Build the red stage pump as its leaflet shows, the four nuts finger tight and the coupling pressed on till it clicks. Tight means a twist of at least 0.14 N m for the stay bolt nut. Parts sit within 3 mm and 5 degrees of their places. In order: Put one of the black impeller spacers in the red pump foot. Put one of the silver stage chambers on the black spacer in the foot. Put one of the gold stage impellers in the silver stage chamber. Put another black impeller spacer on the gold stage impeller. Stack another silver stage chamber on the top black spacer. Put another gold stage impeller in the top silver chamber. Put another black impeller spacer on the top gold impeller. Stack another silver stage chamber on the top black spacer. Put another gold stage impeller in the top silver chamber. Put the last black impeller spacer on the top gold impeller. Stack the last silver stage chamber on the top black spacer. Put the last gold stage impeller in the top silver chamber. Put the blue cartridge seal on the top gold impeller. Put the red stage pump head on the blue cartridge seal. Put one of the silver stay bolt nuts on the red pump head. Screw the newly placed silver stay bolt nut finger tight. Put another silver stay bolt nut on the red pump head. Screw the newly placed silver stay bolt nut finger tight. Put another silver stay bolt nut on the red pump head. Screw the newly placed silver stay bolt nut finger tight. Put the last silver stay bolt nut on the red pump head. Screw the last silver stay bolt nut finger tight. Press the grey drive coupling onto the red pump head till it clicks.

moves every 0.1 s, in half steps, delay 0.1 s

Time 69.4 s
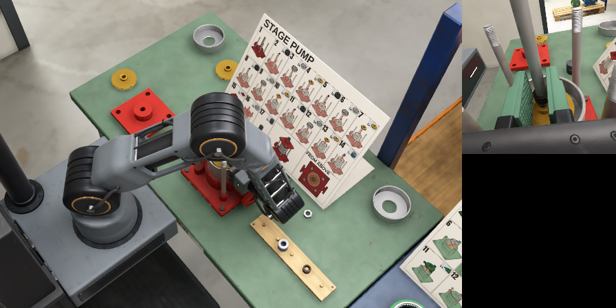C558 R500782428435501576576500565018e497704388

hold
hold
R501500502500500500511
hold
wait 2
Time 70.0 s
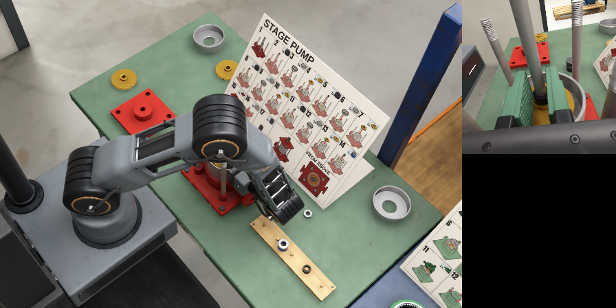C558 R501783428435501576576500565018e497705388

hold
hold
hold
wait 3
R506478489
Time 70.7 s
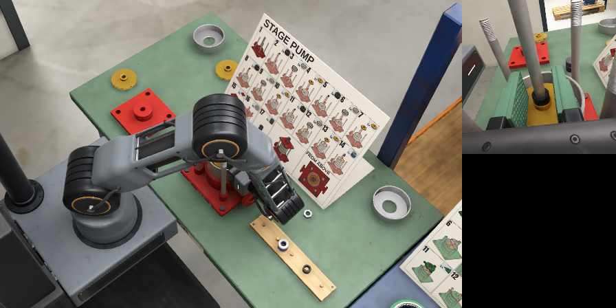C558 R501783428435501576576500565029e497705388

R516452478497500497500
R522420473491498492500
R517398477484494487493
R500386494480476480500
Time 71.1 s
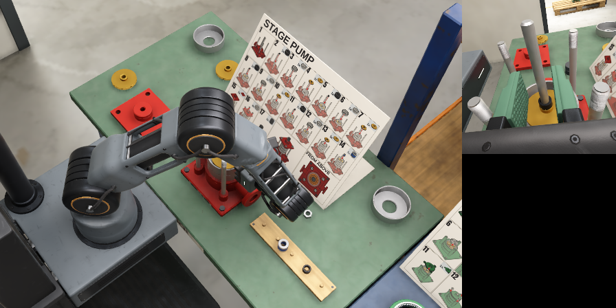C558 R504770424435508575575500566029e491697386

R485388516480454477500
R470412539482434476500
R462442557483420475500
R461482571489414472500
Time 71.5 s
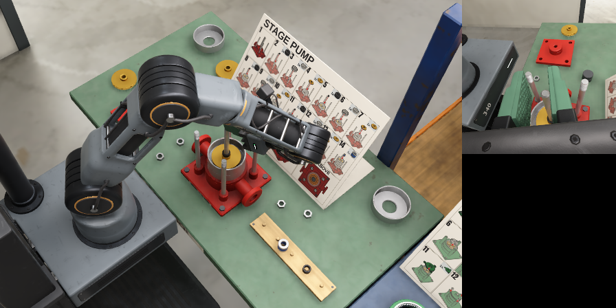C558 R500749428415531543545499589022e476684392

R465514578494414471500
R468536583499414472500
R472548587504414470500
R475558593509414471500
